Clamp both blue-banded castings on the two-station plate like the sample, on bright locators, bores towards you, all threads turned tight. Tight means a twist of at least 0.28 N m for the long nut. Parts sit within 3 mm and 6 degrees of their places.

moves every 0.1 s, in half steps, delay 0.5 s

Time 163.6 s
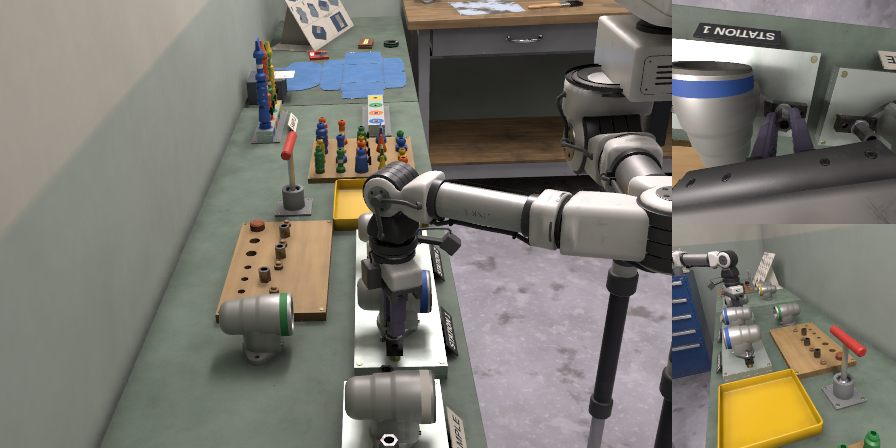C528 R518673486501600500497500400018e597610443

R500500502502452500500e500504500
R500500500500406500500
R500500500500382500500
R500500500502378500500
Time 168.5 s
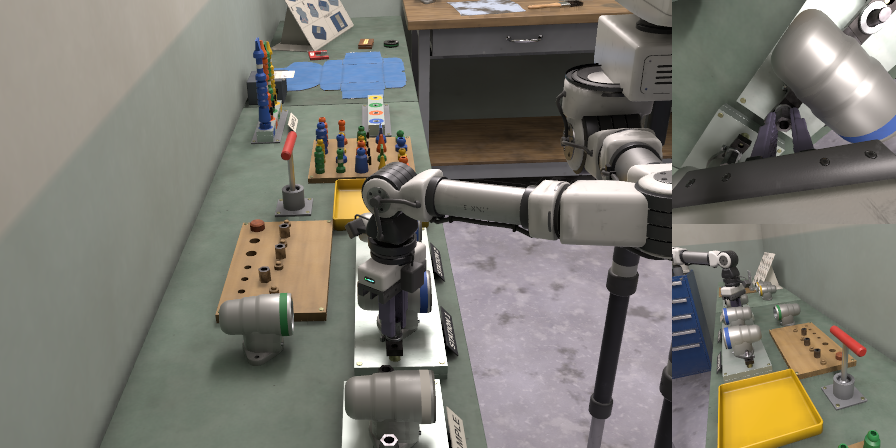C528 R518674486501600500577500564018e597606444

R498498498500622502500
R498498498500622502500
R498498498500622502500
R498498498500622502500
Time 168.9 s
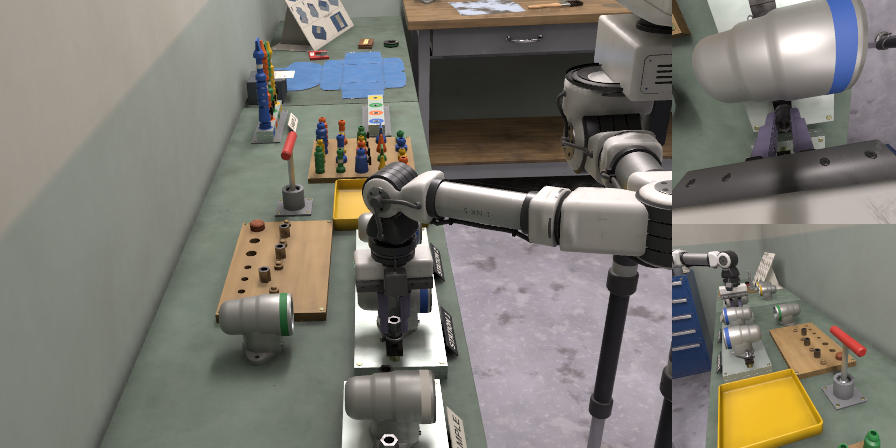C528 R518674486501600500598499482018e597609444

R498498498500622502500
R498498498500614502510
R498498498500574502500
R498498498500530502500
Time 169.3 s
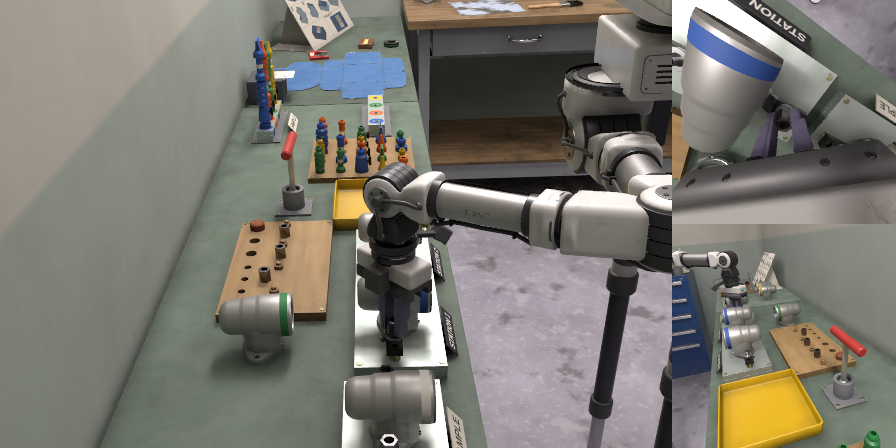C528 R518674486501600500549499413018e597610443

hold
hold
hold
R500500502500492500500
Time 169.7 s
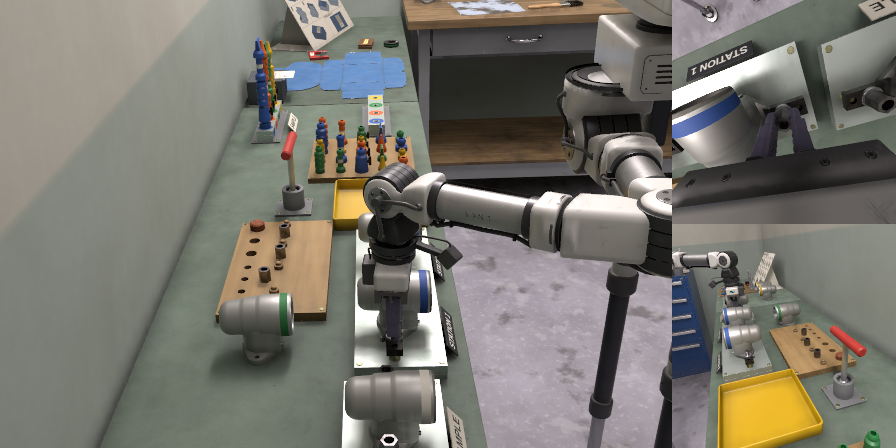C528 R518674486500600500467500406018e598611443

R500500502502452500500e500506500
R500500500502408500500
R500500500502382498500
R500500500500378498500
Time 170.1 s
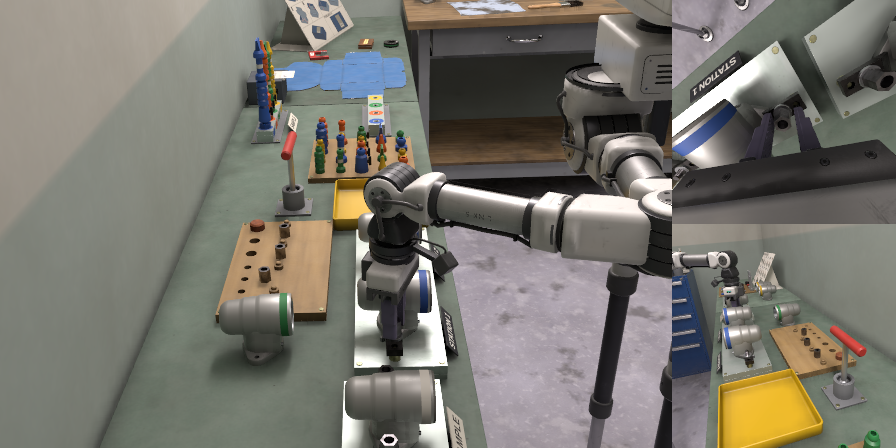C528 R518674486500600500465500406028e598611443

R500500500500378500500
R500500500500378500500e500498500
R500500500502376500500
R500502500502376500500
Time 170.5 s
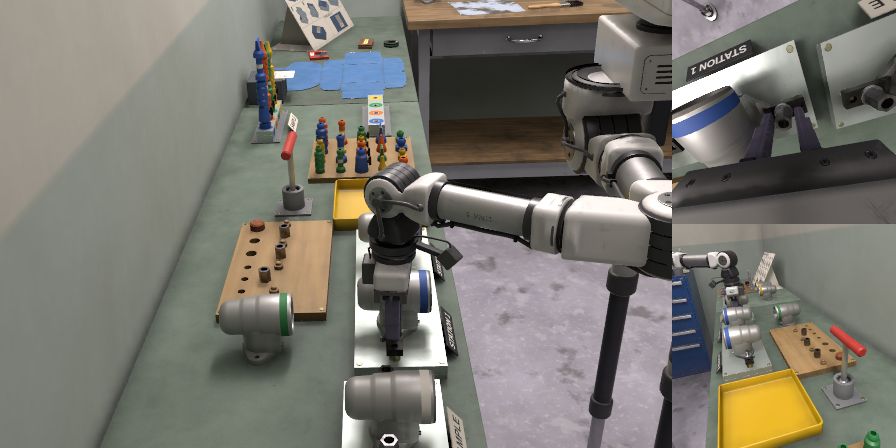C528 R518674486500600500518500402028e598611443

R500500500502378500500
R500500500502378498500
R500500500502378498500
R500500500500378500500e502490500
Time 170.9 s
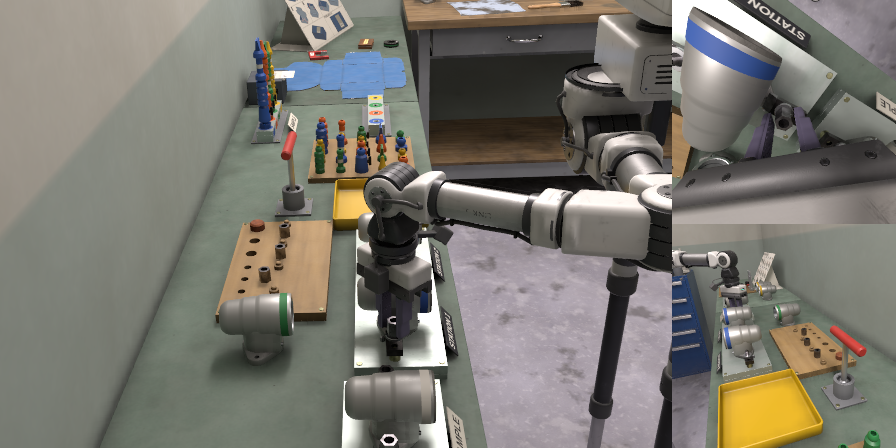C528 R518674486500600500581500441028e598610444

R500500500500378500500
R500500500500376500500
R500500500502376500500
R500500500502378500500e500490502
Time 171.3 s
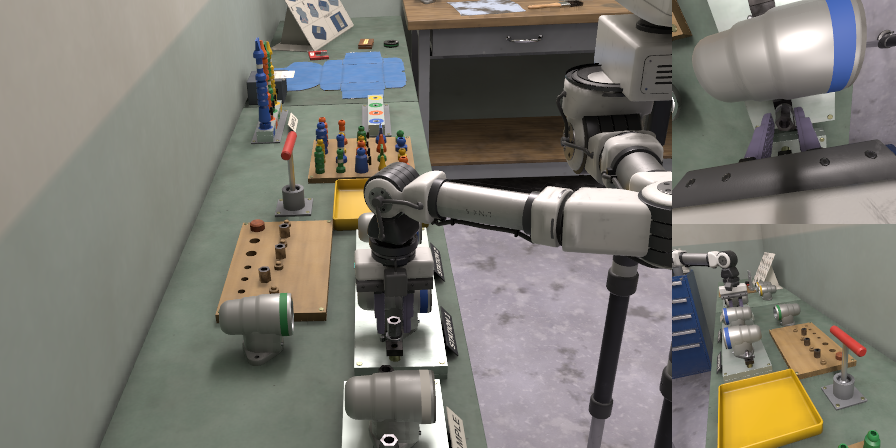C528 R518674486500600500597500524028e598607444

R500500500502378500500
R500500500500378498500
R500500500500378498500e496492502
R500500500500378500500
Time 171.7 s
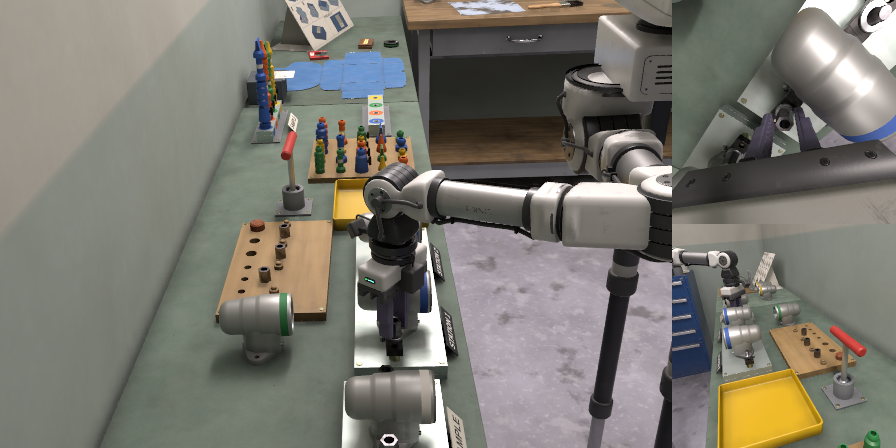C528 R518674486500600500544500590028e598605444

R500500500502376500500
R500500500502376500500
R500500500500378500500
R500500502500386500472
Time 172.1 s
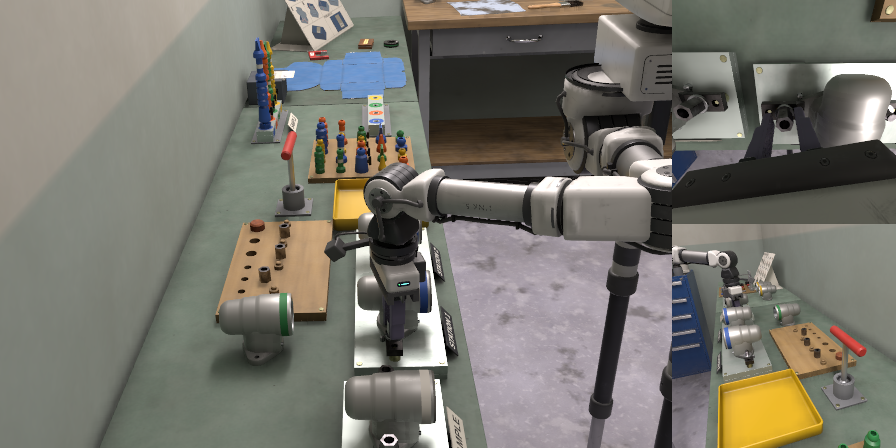C528 R518674486500600500459500591028e597602444

R500500502500426500500
R500500500500470500500
hold
hold
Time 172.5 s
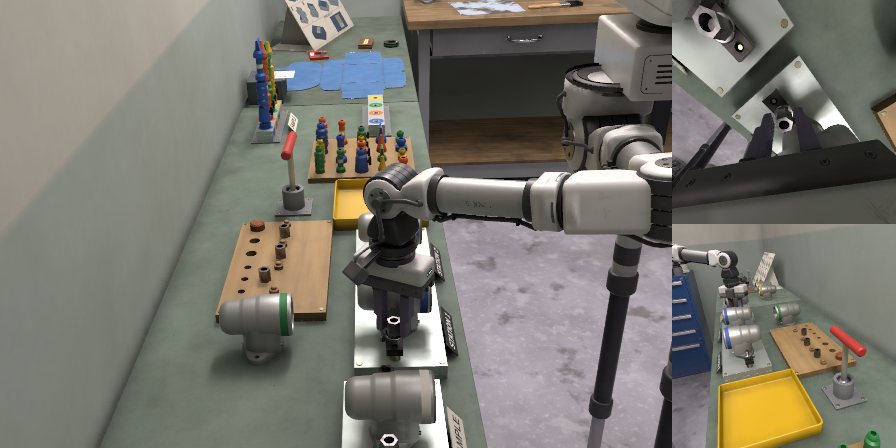C528 R518674486500600500404500527028e597599445

hold
R498500500500548500500e500518496
R498500500500598500500
R498500500500622500500
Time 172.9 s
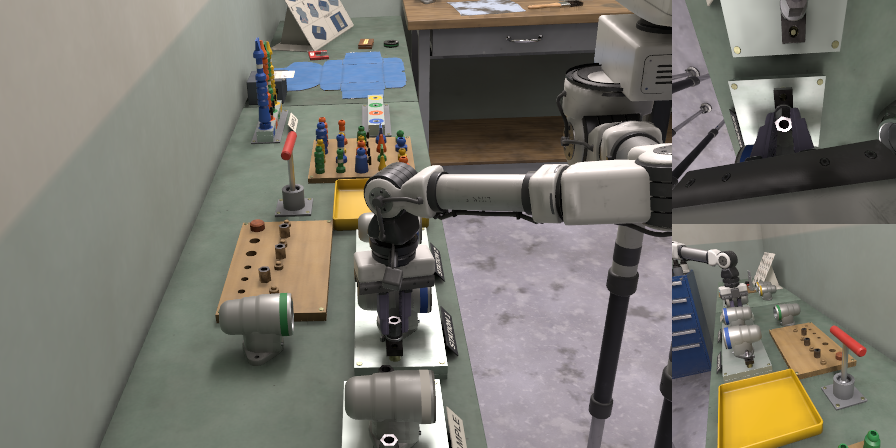C528 R518674486500600500401500484018e597597446

R498500500500624502500
R498500500500624502500
R498500500500624502500
R498500500500622502500
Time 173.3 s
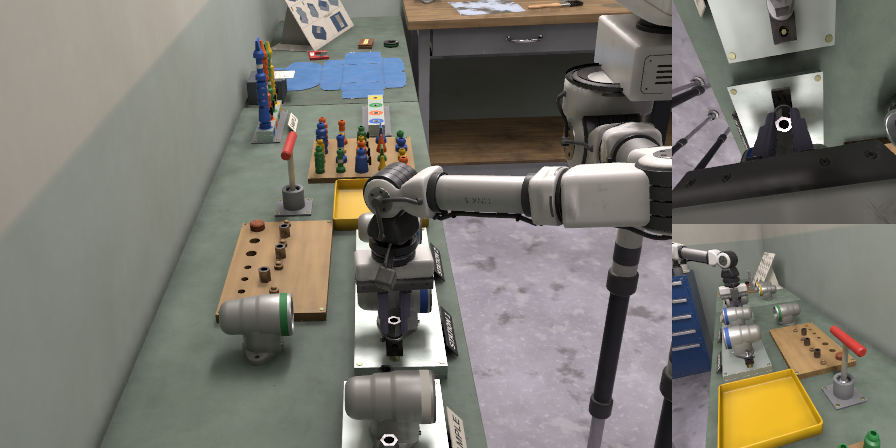C528 R518674486500600500401500516018e597600445

R498500500500624502500
R498500500500624502500
R498500500500624502500
R498500500500624502500
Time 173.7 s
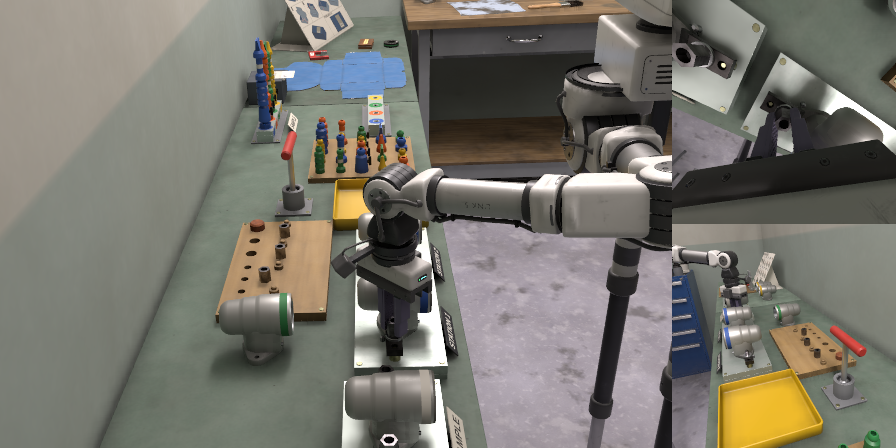C528 R518674486501600500459500591018e597603444

R498500500500624504500
R498500500500622504500
R498500500500622502500
R498500500500624502500
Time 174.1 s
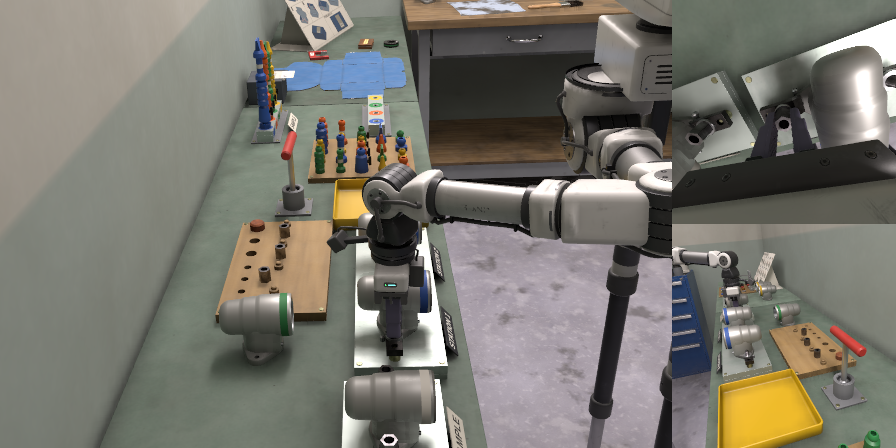C528 R518674486501600500533499594018e597605444

R498500500500624502500
R498500500500622502500
R498498500500622502500e502516498
R498498500500624502500
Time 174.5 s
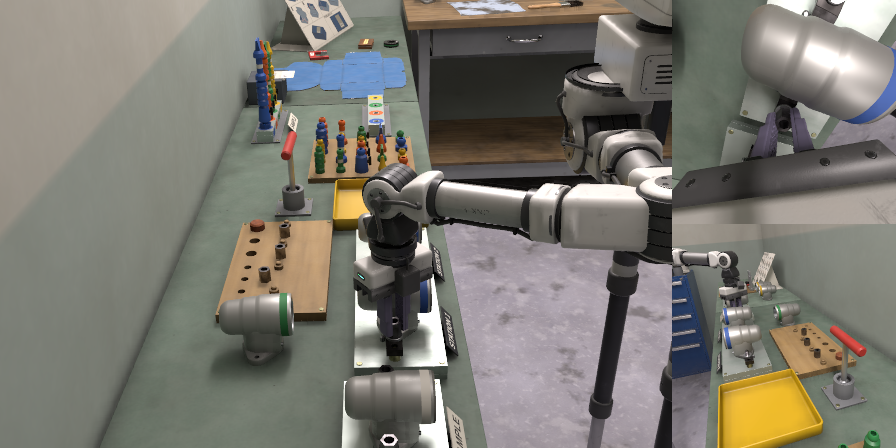C528 R518674486501600500597499525018e597607444

R498498498500624502500
R498498498500622502500
R498498498500622502500
R498498500500622502500
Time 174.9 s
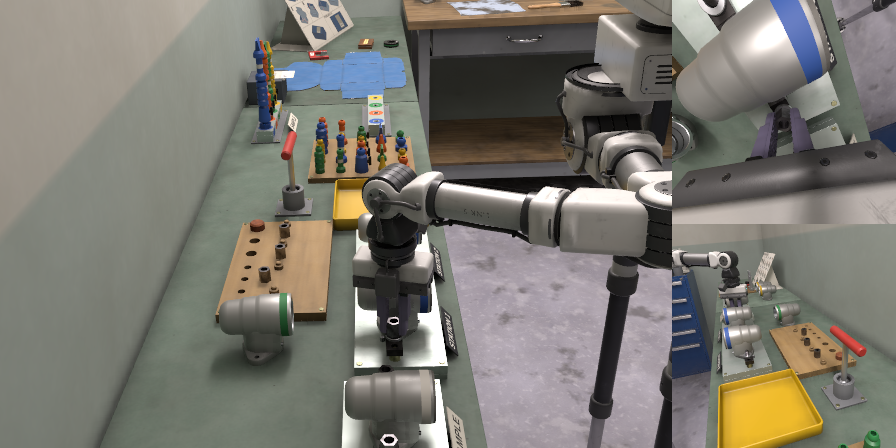C528 R518674486501600500581499441018e597609444

R498498500502614502510
R498498498502574502500
R498498498500530502500
R498498498500506502500
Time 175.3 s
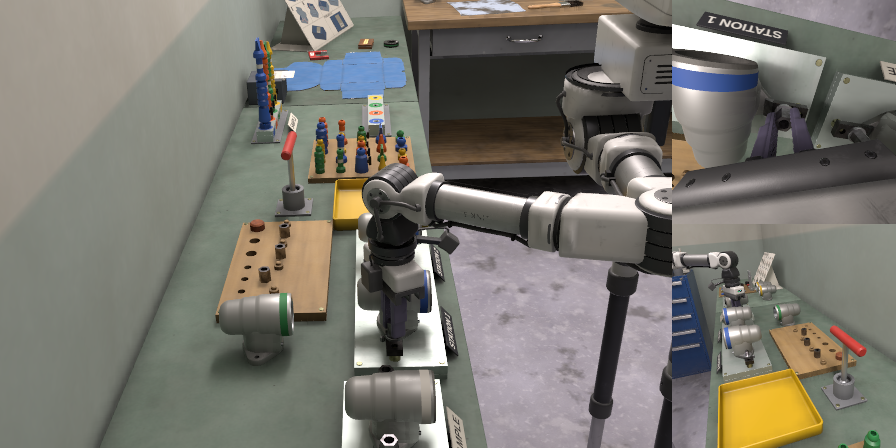C528 R518674486501600500518499402018e597611444

hold
hold
R502500502500492500500
R502500500502452500500
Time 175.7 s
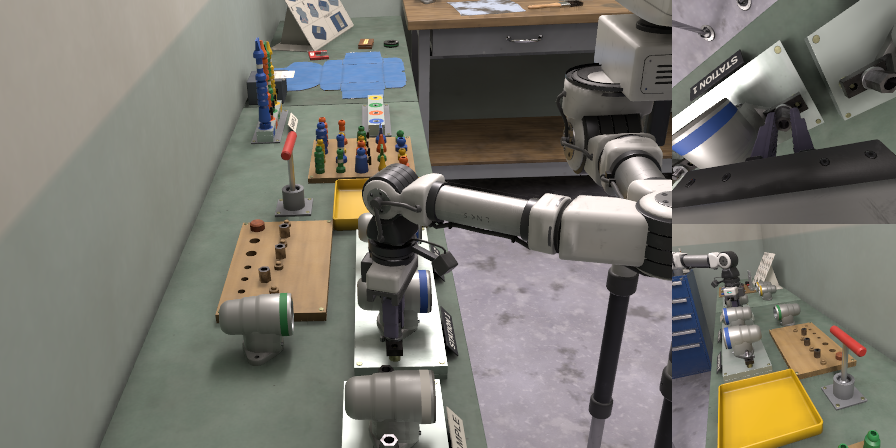C528 R518674486501600500464500407019e597611443

R500500500502410500500
R500500500500388500500e500498500
R500500500500384500500
R500500500502382500500
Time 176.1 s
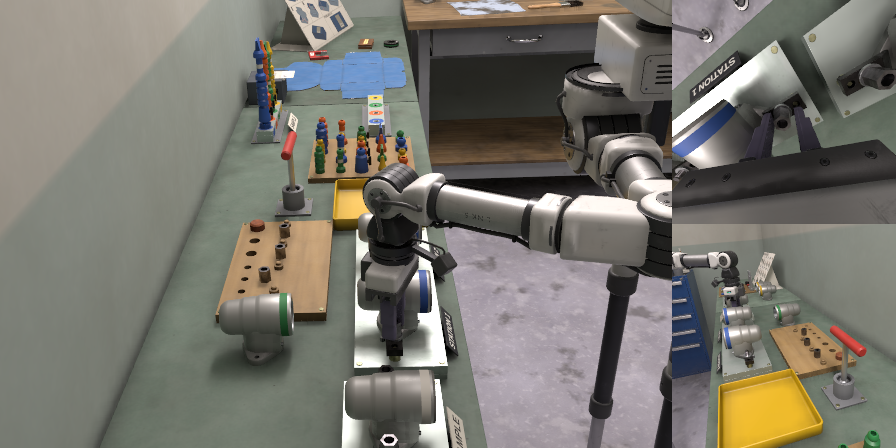C528 R518674486500600500465500406028e598611443

R500500500502382500500
R500500500502382498500
R500502500502382498500e500496500
R500502500500382500500
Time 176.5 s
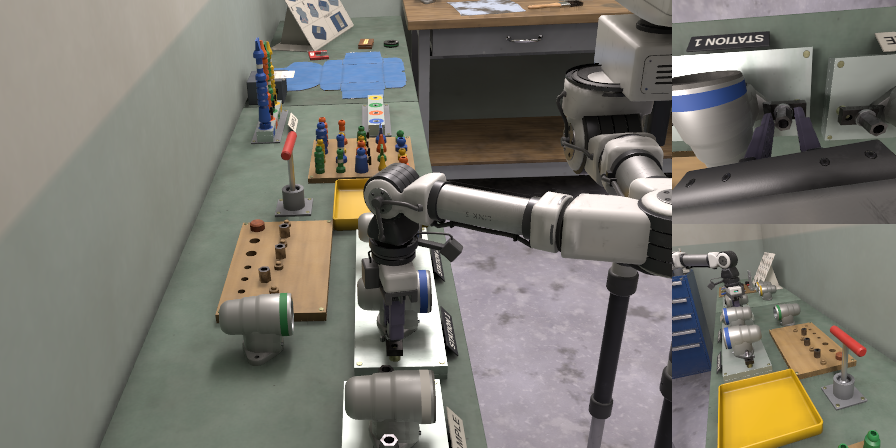C528 R518674486500600500544500410028e598611443

R500500500500382500500
R500498500502382500500
R500500500502382500500e498496502
R500500500502382498500
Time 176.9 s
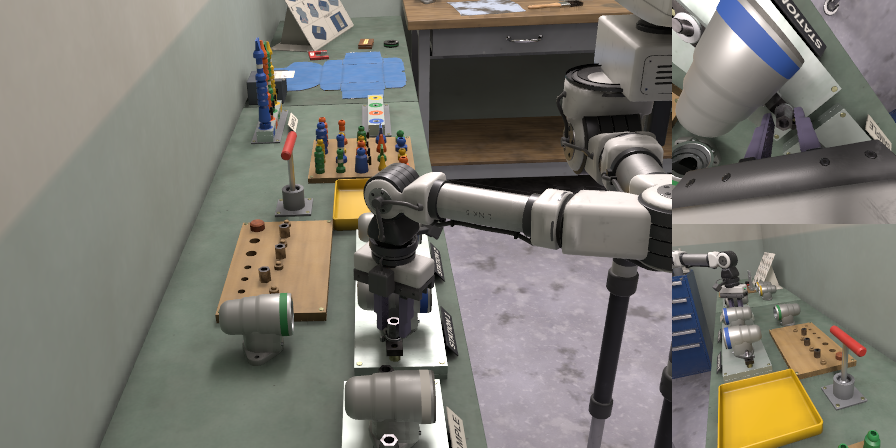C528 R518674486500600500593500464028e598609444

R500500500502384498500
R500500500500384500500
R500500500500382500500
R500500500500382500500e498494502
